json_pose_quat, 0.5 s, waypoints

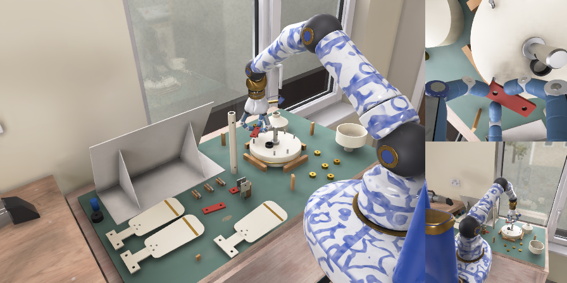R 633 -114 113, 5 -7 -100, -50 86 -9, 24, tips 0 -19 131, 18 9 132, -19 9 131. Base. Camera -172 625 733, 72 -47 -52, -58 -81 -8
{"arm": {"position": [0.633, -0.114, 0.113], "rotation": [0.015, -0.258, 0.965, -0.042], "gripper": 0.024, "thumb": [0.000, -0.019, 0.131], "index": [0.018, 0.009, 0.132], "middle": [-0.019, 0.009, 0.131]}, "base": [0.000, 0.000, 0.000]}

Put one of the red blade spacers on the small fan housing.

{"arm": {"position": [0.637, -0.116, 0.100], "rotation": [0.013, -0.258, 0.965, -0.049], "gripper": 0.009, "thumb": [0.000, -0.018, 0.131], "index": [0.012, 0.007, 0.128], "middle": [-0.013, 0.007, 0.128]}}
